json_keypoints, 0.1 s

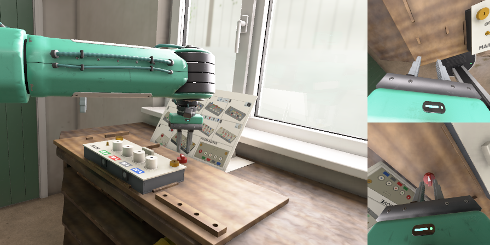R 715 -116 848, 0 0 -100, -85 53 0, 23. L 526 262 938, -1 0 -100, -50 -87 0, 40. Base. Camera 40 -778 1145, 69 69 -21, 71 -70 8
{"right": {"points": [715.6, -115.9, 968.0, 733.5, -127.0, 848.0, 697.3, -104.2, 848.1]}, "left": {"points": [526.5, 262.0, 1057.5, 510.6, 235.9, 937.6, 540.9, 288.2, 937.4]}, "base": [0.0, 0.0, 0.000]}

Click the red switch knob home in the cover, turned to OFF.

{"right": {"points": [714.7, -116.4, 964.1, 732.7, -127.5, 844.0, 696.4, -104.7, 844.1]}, "left": {"points": [526.4, 262.0, 1057.5, 510.6, 235.8, 937.6, 540.9, 288.2, 937.4]}}
